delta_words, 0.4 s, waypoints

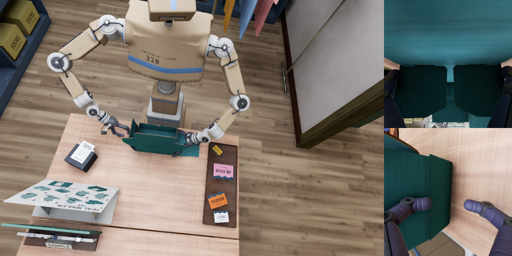R -233 1232 512, 69 66 -31, -68 73 5, 45, tips 0 -31 130, 0 30 131. L 56 1287 502, -74 67 6, -6 2 -100, 126, tips 0 87 138, 0 -81 141. Base. Camera 1303, 11 90 42, 99 -13 0

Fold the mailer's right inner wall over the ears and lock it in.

R right 62 up 2 near 3 tipleft 1 open 1t500500500i500500500 L down 2 away 2 tipaway 0t500486506i500519507 B500500500
